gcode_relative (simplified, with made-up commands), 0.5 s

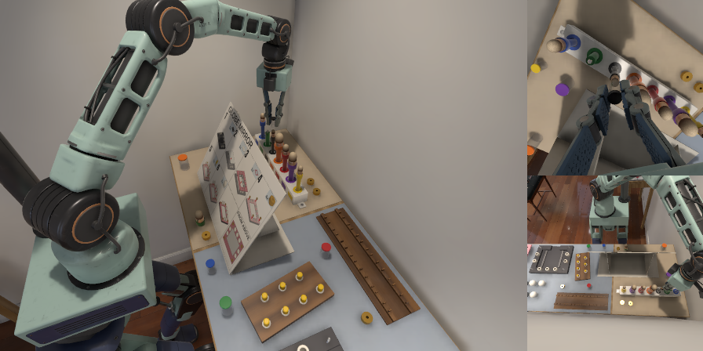R 554 343 186, 1 0 -100, 74 -67 0, 17. Base. Camera 226 -401 714, 26 67 -70, 93 -37 0

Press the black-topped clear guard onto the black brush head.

G91 G1 X0.1 Y-0.2 Z-21.4 A0.0 B0.0 C0.0 S8.2
